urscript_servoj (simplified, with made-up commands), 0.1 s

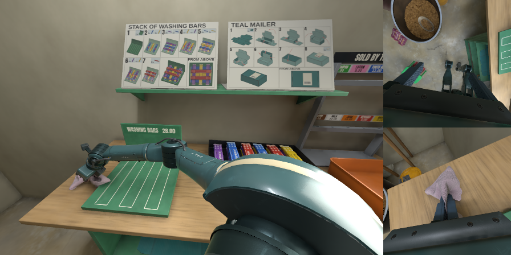R joints 72 23 -78 53 -117 44 16, 728 -160 41, 62 20 -76, 31 -95 0, 4. L joints 144 42 -119 93 -52 99 -136, 423 228 361, 0 0 -100, 0 -100 0, 110. Torso joints 346. Base. Head -55 26. Camera 82 -75 505, 52 -74 -44, -82 -57 0
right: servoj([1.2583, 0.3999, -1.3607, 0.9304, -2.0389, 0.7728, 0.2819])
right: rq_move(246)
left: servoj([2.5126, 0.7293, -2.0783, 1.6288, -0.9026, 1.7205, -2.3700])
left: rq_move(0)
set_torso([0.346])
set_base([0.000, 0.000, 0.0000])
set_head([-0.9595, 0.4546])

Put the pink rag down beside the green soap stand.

right: servoj([1.2382, 0.3962, -1.3642, 0.9174, -2.0434, 0.7498, 0.2768])
right: rq_move(255)
